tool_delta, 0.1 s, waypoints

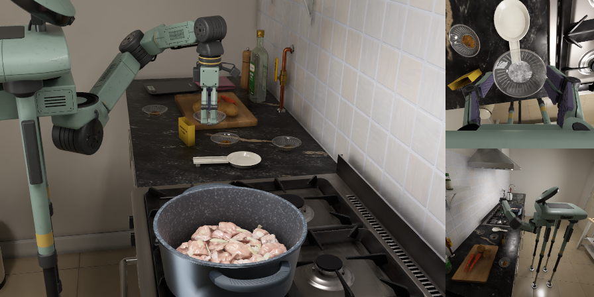R -29 522 1485, 0 100 0, 2 0 -100, 93. Base. Camera 693, 1 39 92, 100 -2 0

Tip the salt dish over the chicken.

R513574490499500499495 B500500500
